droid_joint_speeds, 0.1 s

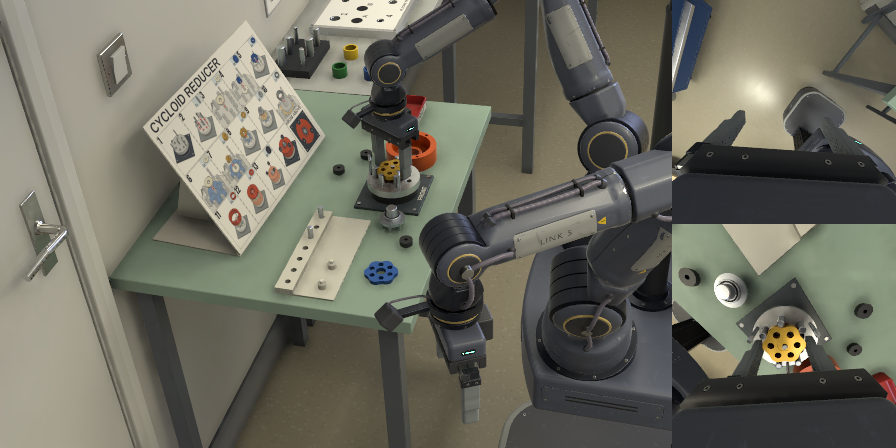R joints 6 29 19 97 -32 64 -32, 471 -190 68, -1 1 -100, 86 -51 -1, 60. L joints 7 -21 -27 104 -26 84 -4, 202 461 200, 0 0 -100, 47 -88 0, 110. Torso joints 405. Base. Camera -10 1367 1186, 29 -74 -61, -95 -30 -9

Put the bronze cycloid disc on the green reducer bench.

[-0.03, -0.12, 0.04, -0.10, 0.08, 0.20, -0.06, 0.54, 0.00, 0.00, 0.00, 0.00, 0.00, 0.00, 0.00, 0.00, 0.000, 0.000, 0.000, 0.00]
